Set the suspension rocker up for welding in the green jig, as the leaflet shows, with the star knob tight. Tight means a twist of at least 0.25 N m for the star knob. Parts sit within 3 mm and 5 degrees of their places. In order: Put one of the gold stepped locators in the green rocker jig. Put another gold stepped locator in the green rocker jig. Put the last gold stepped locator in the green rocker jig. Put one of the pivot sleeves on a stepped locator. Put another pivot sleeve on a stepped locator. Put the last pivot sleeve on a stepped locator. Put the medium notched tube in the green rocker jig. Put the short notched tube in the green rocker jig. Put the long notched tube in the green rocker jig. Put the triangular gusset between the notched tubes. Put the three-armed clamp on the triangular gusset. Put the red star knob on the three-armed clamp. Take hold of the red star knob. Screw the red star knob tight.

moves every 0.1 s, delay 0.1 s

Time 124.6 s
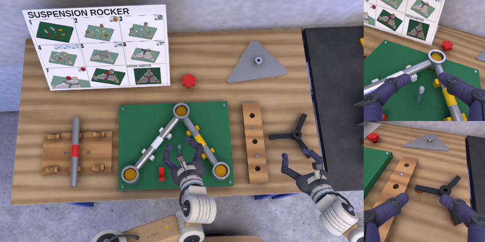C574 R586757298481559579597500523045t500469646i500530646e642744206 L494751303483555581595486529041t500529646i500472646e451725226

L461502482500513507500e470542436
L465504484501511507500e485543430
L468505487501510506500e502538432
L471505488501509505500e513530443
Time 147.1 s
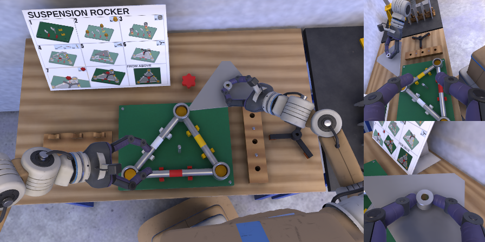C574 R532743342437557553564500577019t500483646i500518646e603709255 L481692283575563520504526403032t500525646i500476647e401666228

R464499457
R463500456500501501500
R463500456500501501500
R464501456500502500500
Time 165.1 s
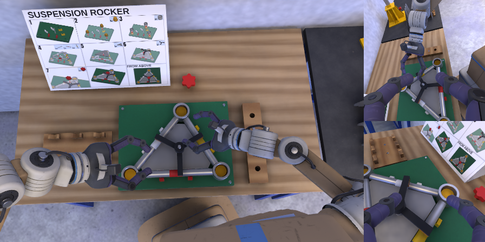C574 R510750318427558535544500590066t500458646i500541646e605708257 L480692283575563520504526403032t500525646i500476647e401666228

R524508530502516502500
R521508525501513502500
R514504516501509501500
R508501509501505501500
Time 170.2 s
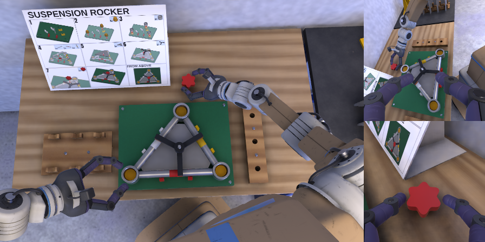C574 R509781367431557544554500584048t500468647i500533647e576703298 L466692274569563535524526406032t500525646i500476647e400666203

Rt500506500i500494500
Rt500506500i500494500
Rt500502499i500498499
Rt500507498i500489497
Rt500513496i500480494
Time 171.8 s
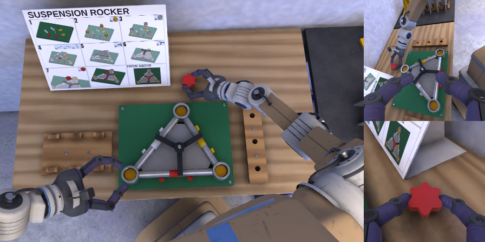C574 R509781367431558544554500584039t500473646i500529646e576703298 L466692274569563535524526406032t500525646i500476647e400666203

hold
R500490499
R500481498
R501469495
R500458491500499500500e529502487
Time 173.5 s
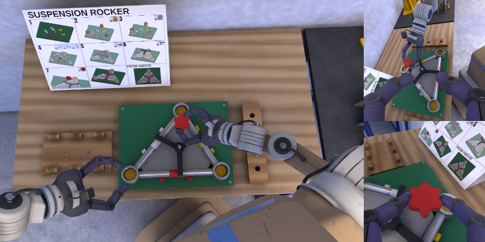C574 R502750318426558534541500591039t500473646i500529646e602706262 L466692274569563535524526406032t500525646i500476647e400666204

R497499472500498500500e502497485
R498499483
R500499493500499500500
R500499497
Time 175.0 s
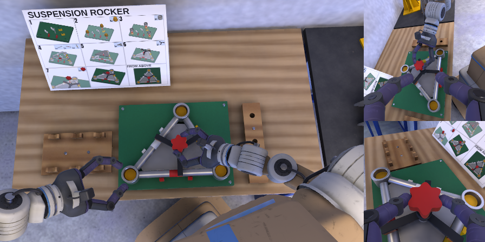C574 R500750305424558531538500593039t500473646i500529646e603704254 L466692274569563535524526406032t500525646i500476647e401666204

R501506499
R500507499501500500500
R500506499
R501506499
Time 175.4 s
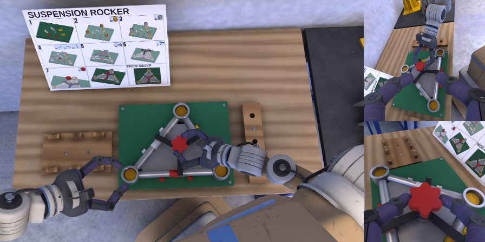C574 R500753305424557531537500593039t500473646i500529646e603705254 L466692274569563535524526406032t500525646i500476647e401666204

R501503499
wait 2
Rt500509498i500487497
Rt500499500i500499500
Rt500498500i500502500
Rt500497500i500503500
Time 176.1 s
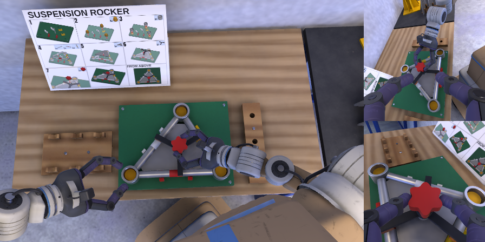C574 R500754305424557531538499593042t500472646i500530647e602705253 L466692274569563535524526406032t500525646i500476647e401666204

hold
hold
Rt500498500i500499500e496501495
Ri500499500e489502485
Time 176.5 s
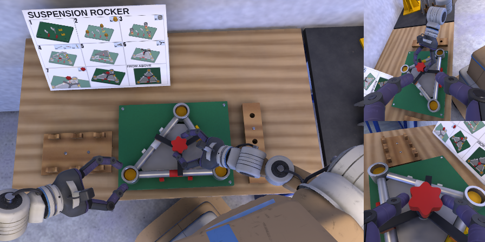C574 R500755304424557531537499593046t500470646i500532647e602705253 L466692274569563535524526406032t500525646i500476647e401666204

Re484503479
Rt500498500i500501500e481502478
R500499499499500499500t500492500i500507500e484502485
R500499499498500497500e490502495
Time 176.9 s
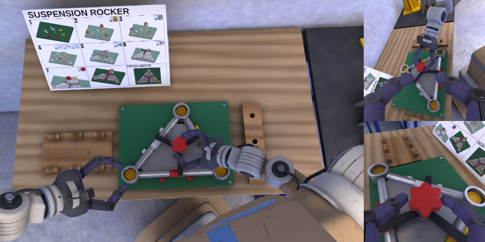C574 R500755304425558531538500593051t500466646i500533647e595706244 L466692274569563535524526406032t500525646i500476647e401666204

R500498500498500493500i500506500
R500497501496500489500
R499497501494500487500
R499497500493500485500
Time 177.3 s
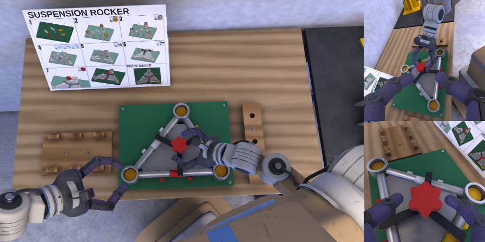C574 R500754305434570527537500593062t500460646i500539647e591708246 L466692274569563535524526406032t500525646i500476647e401666204

R499497499494500484500
R499497500494500483500
R498497500493499483500
R498497501493500483500
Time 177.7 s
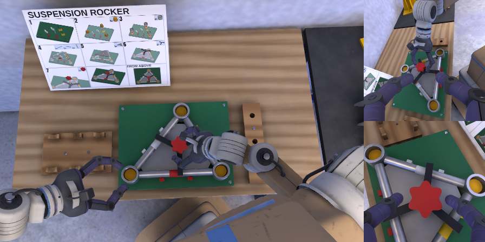C574 R500754305452586519537500593062t500460646i500539647e579711252 L466692274569563535524526406032t500525646i500476647e400666204

R498498500493500483500
R498498500493500483500
R498497500494500483500
R499498500494499484500
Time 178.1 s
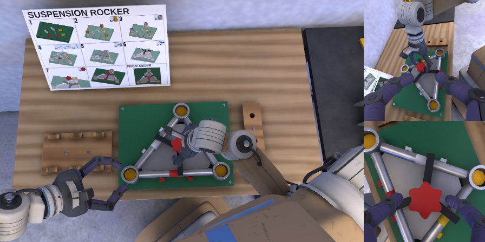C574 R499754305475596511537500593062t500460646i500539647e564711257 L466692274569563535524526406032t500525646i500476647e400666204

R499498501493499484500
R499498500494500485500e477495524
R499497500496500488500
R501498500497500492500
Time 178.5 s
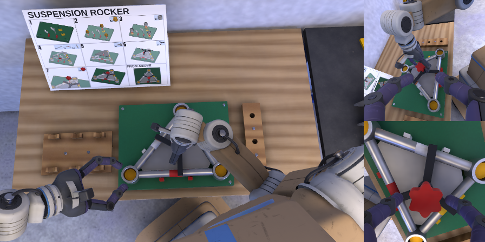C574 R499754305496600502536500593062t500460646i500539647e555709266 L466692274569563535524526406032t500525646i500476647e401666203

R501498500498487495500e494498510
R501499500500467498500
R501499500500454500500e499500503
R501499499500450500500e500500502
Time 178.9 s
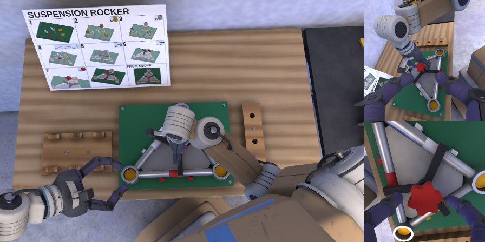C574 R499754305500600500495500600062t500460646i500539647e553709268 L466692274569563535524526406032t500525646i500476647e400666203

R501499499500450500500e500500502
R501499499500450500500
R501499500500450500500e498499501
R501499500500449500500e500500503
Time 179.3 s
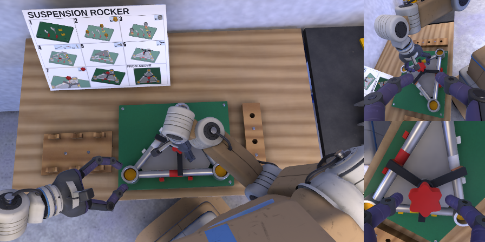C574 R499754305500600500434500576062t500460646i500539647e553709268 L466692274569563535524526406032t500525646i500476647e400666203

R502499500500449500500e500500502
R502499499500449500500e498499501
R501499499500449500500e498499501
R501499499500449500500e498499502
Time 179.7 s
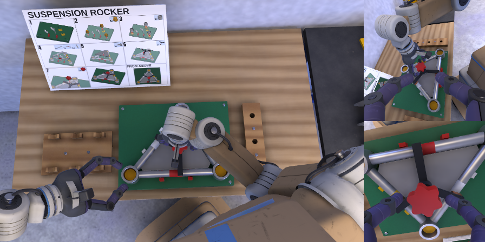C574 R499754305500600500400500500062t500460646i500539647e553709267 L466692274569563535524526406032t500525646i500476647e400666203

R501498500500449500500e499500503
R501498500500450500500
R501499500500450500500e498499502
R501499499500450500500e500500503
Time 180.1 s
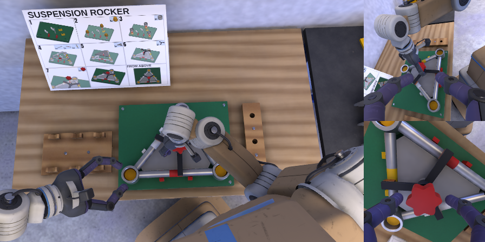C574 R499754305500600500427500431062t500460646i500539647e553709267 L466692274569563535524526406032t500525646i500476647e400666203

R502499500500449500500e500500503
R502499499500450500500e500500502
R501499499501449500500
R501499499501449500500e498499501
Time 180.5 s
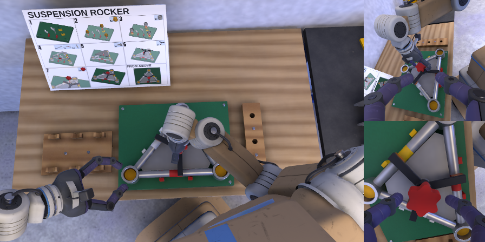C574 R499754305500600500486500401062t500460646i500539647e553709268 L466692274569563535524526406032t500525646i500476647e400666203

R501499500500449500500e499500503
R502499500500451500500e500500503
R502498500500463500500
R501498499500483500500
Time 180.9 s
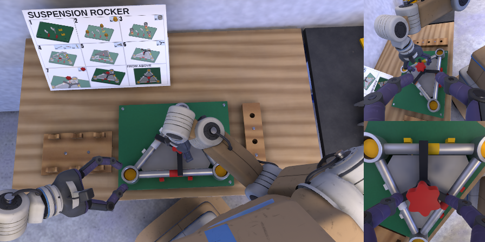C574 R499754305500600500559500420062t500460646i500539647e553709268 L466692274569563535524526406032t500525646i500476647e400666203

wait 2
R502499500500500500500t500501500i500499500
Rt500505500i500495500
R501499500
Rt500510500i500490500
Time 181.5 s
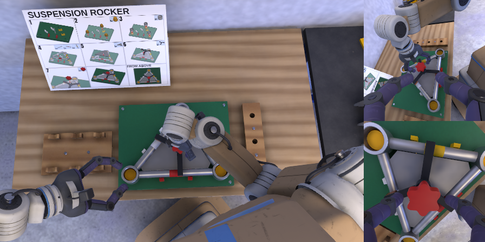C574 R499754305500600500562500422057t500463646i500537647e553708268 L466692274569563535524526406032t500525646i500476647e400666203

Rt500503499i500495499
Rt500511498i500484497
R501499500500499501500t500502500i500496500
Rt500510498i500486497
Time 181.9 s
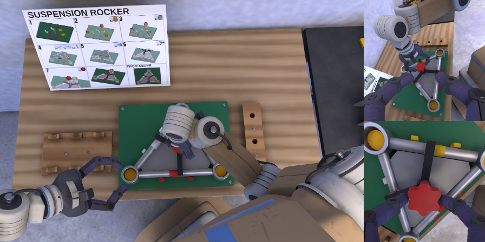C574 R499754305500600500563500422041t500470645i500528646e553708267 L466692274569563535524526406032t500525646i500476647e400666203

Rt500518495i500474491
R501499500500504500500t500518494i500473490
R501499500500522500500t500517495i500476492
R502499499500541500500t500514497i500479494
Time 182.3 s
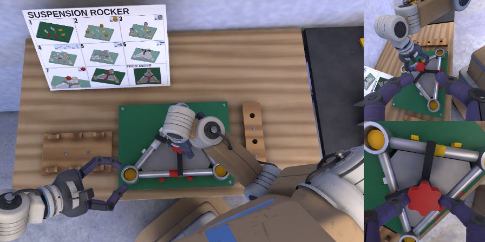C574 R499754305500600500558500418039t500472645i500527646e553709268 L466692274569563535524526406032t500525646i500476647e400666203

R502499499500550500500t500513497i500481495
R502499499500551500500t500512497i500483495
R501499500500551500500t500511497i500485496
R502499500500552500500t500510498i500487497
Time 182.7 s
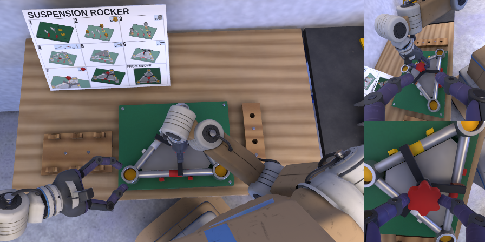C574 R499754305500600500487500401040t500471646i500527646e556709271 L466692274569563535524526406032t500525646i500476647e400666203

R502499499500551500500t500509498i500487497
R502499499500551500500i500488497
R502499499500551500500t500509498
R502499499500552500500i500489497
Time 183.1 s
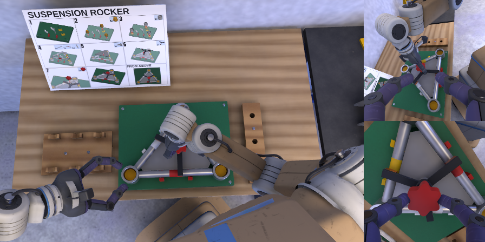C574 R499754305500600501422500438040t500471646i500528646e558709274 L466692274569563535524526406032t500525646i500476647e400666203

R501499499499551501500t500508498
R501499499499550501500
R501499498500551500500e500498513
R501499498500552500500
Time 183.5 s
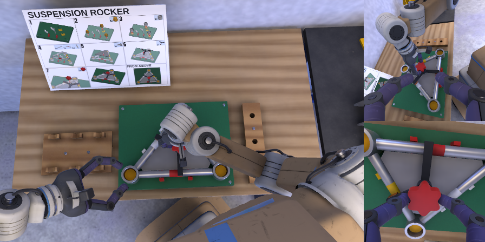C574 R499754306500600500401500510040t500471646i500528646e559709278 L466692274569563535524526406032t500525646i500476647e400666203

R501499499500552500500
R501499498500552500500t500508498i500487497
R501499498500552500500
R500499499500551501500
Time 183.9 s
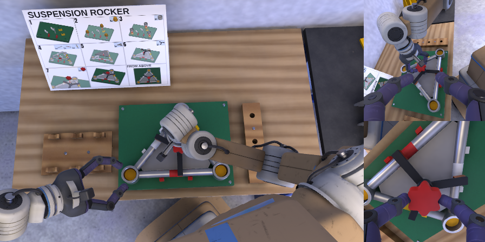C574 R499754305500600501437500578040t500472645i500528646e559708282 L466692274569563535524526406032t500525646i500476647e400666203

R500499499500551501500t500509498i500486496
R500499499500551500500
R500499499500551500500
R500499499500552500500i500487497
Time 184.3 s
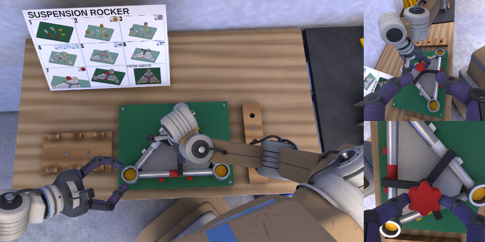C574 R499754305500600500509500600040t500472645i500528646e558706286 L466692274569563535524526406032t500525646i500476647e400666203

R500499499500552501500e494494511
R501499500500552501500
R501499500500552500500e495497505
R500499500500552500500t500506499i500489498e497499500
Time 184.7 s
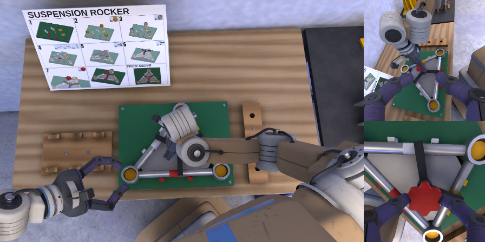C574 R499754305500600500576500565040t500472646i500528646e557705290 L466692274569563535524526406032t500525646i500476647e400666203

R501499500500552500500t500502500i500496500e498500498
R501499500500548500500t500499500i500501500
R501499500500530500500t500497500i500503500
R501499500500511500500t500495500i500505500
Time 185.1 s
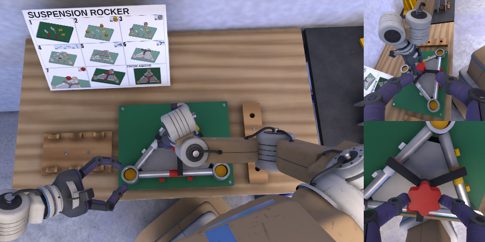C574 R499754305500600500600500499043t500470646i500530647e557704291 L466692274569563535524526406032t500525646i500476647e401666203

R501499499t500494500i500506500
Ri500504500
hold
hold
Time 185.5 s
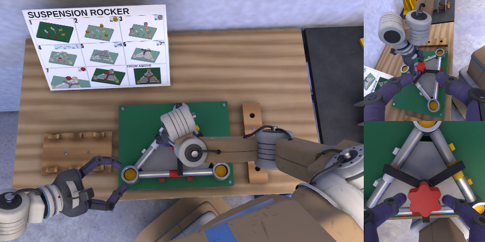C574 R499754305500600500600500494054t500464646i500535647e557704291 L466692274569563535524526406032t500525646i500476647e400666203

R501498499500477500500
R501498499500454500500
R502499499500447500500
R502499500500447501500
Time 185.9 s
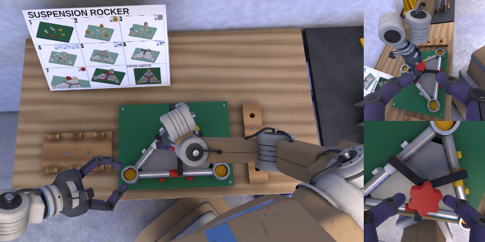C574 R499754305500600500596500529055t500464646i500535647e557705289 L466692274569563535524526406032t500525646i500476647e400666203

R501499499500445500500
R501499499501445500500
R501498500500446501500
R501499500500447500500
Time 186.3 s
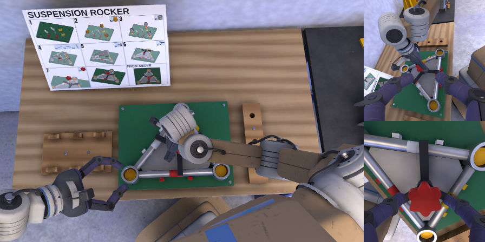C574 R499754305500600500536500593055t500464646i500535647e559707283 L466692274569563535524526406032t500525646i500476647e400666203

R501499500500446500500
R501499499500445500500
R501499499500445500500
R502499499500446500500
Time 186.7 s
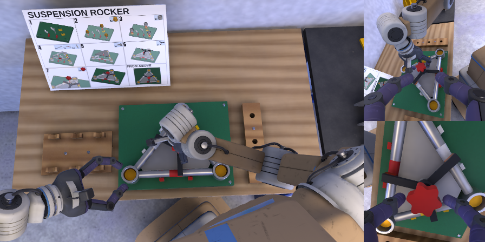C574 R499754305500600500466500594055t500464646i500535647e559708279 L466692274569563535524526406032t500525646i500476647e400666203

R501498499500447501500
R501499499500445500500
R501499500500445500500
R501499500500446500500
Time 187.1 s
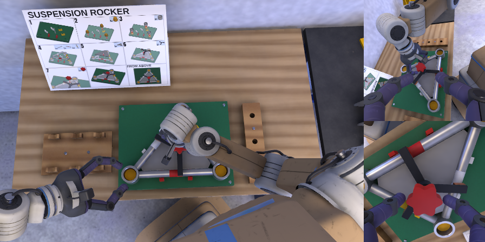C574 R499754305500600500408500538055t500464646i500535647e558709275 L466692274569563535524526406032t500525646i500476647e401666203

R501499499500446500500
R501499500501447500500
R501498500500447500500
R502498499500447500500
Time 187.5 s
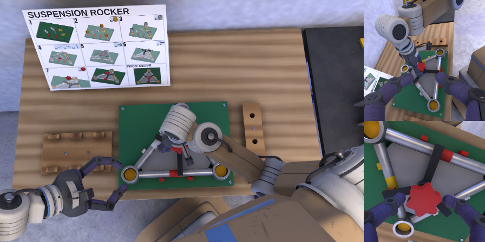C574 R499754305500600500409500458055t500464646i500535647e557709271 L466692274569563535524526406032t500525646i500476647e401666203

R501499499500446500500
R501499499500445500500
R501499499500445500500
R502499499500446500500t500505500i500495500e498500501
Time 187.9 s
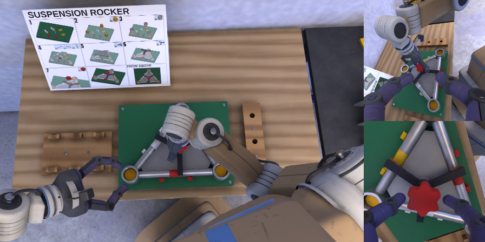C574 R499754305500600500478500403055t500464646i500535647e553708267 L466692274569563535524526406032t500525646i500476647e401666203

R502499500501446500500e502501504
R502499500501450500500t500505500i500495500e501500503
R501499500500467500500t500505500i500495500
R501499500500493500500t500506499i500491498
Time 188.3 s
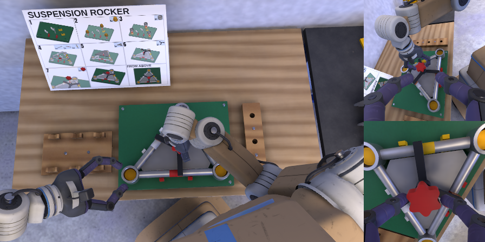C574 R499754305500600500546500411046t500468646i500531647e553709268 L466692274569563535524526406032t500525646i500476647e400666203

R501498499500521500500t500513497i500481495
R501498499500543500500t500513496i500480494
R501499499500553501500t500514496
R501499500500554501500t500512497i500484496
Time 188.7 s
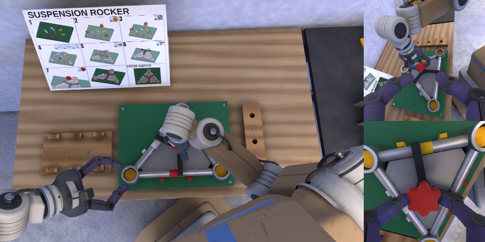C574 R499754305500600500514500401040t500471646i500527646e555709269 L466692274569563535524526406032t500525646i500476647e400666203

R501498500500555500500t500511498i500486497
R501498499500555500500t500510498i500487497
R501499499500555500500t500509498i500488497
R501499499500555500500t500508498i500490497
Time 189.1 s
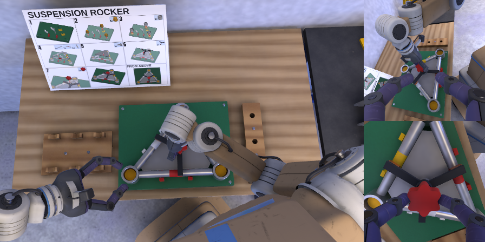C574 R499754305500600500445500416040t500471646i500527646e557709272 L466692274569563535524526406032t500525646i500476647e400666203

R501499499500555500500t500507498i500491498
R501499499500555501500t500506498i500492498
R501499499500554501500t500506499
R502499499500555500500t500507499
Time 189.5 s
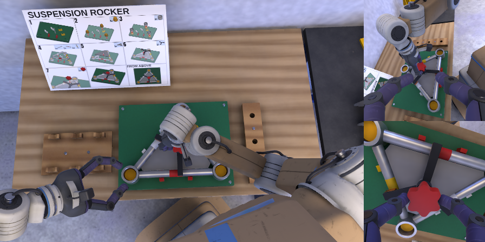C574 R499754305500600501400500494041t500471646i500528646e559709276 L466692274569563535524526406032t500525646i500476647e400666203

R501498499499554500500t500508498i500490497
R501499499499554501500i500489497
R501499499500554500500
R501498499500554500500i500489498
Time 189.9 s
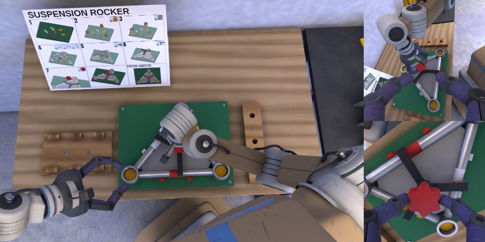C574 R499754305500600500428500569040t500471646i500528646e559708280 L466692274569563535524526406032t500525646i500476647e400666203

R501498499500553500500i500488497
R501499499500554500500t500508498
R501499499500555500500i500487497e495495513
R501498499500554500500i500488497
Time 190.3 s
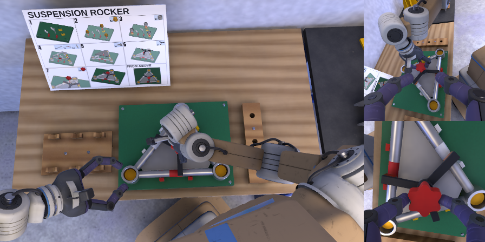C574 R499754305500600500501500600040t500472646i500529646e559707285 L466692274569563535524526406032t500525646i500476647e400666203

R501498499500554500500
R501499499500554500500
R501499499500554500500
R501498499500554500500t500506499i500490498
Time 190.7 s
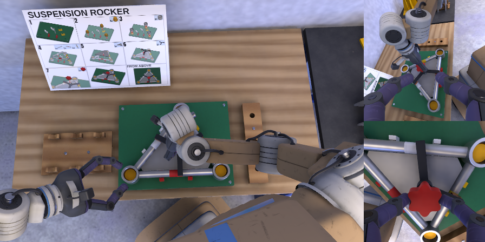C574 R499754305500600500574500568040t500472646i500529646e557705289 L466692274569563535524526406032t500525646i500476647e400666203

R501498499500555500500t500502500i500497500e497499501
R501499499500551500500t500499500i500501500e499502496
R501499499500532500500t500497500i500503500
Rt500495500i500505500
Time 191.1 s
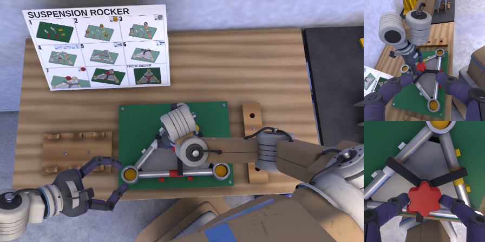C574 R499754305500600500600500499043t500470646i500530647e557705290 L466692274569563535524526406032t500525646i500476647e400667203

Rt500494500i500506500
R501498500500500501500i500504500
hold
hold
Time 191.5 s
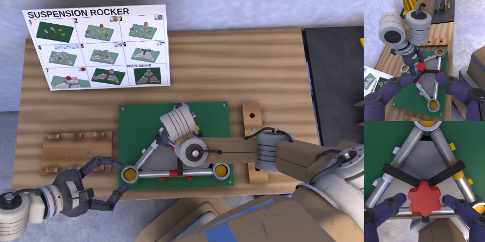C574 R499754305500600500600500495054t500465646i500535647e557705290 L466692274569563535524526406032t500525646i500476647e400666203

R501499499500477500500
R501499499500454500500
R501499499501445500500
R502499499501445500500
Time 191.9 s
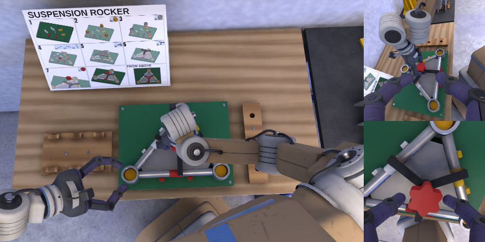C574 R499754305500600500596500527055t500464646i500535647e558706288 L466692274569563535524526406032t500525646i500476647e400666203

R502498500500446500500
R501498500500445500500
R501499499500446500500
R501499499500446500500
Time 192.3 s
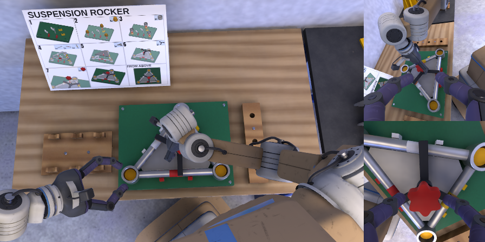C574 R499754305500600500535500594055t500464646i500535647e559708282 L466692274569563535524526406032t500525646i500476647e400666203

R501499499500446501500
R501499500500445501500
R502499500500445500500
R501498499500446500500
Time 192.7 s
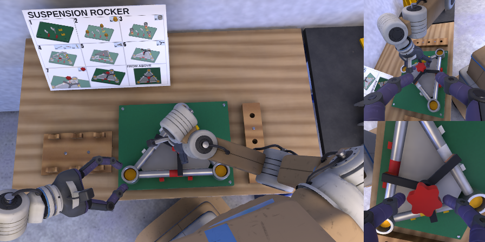C574 R499754305500600500456500590055t500464646i500535647e559709277 L466692274569563535524526406032t500525646i500476647e400666203

R501499499500445500500
R501499500501446500500
R501499500501446500500
R501499499500445500500
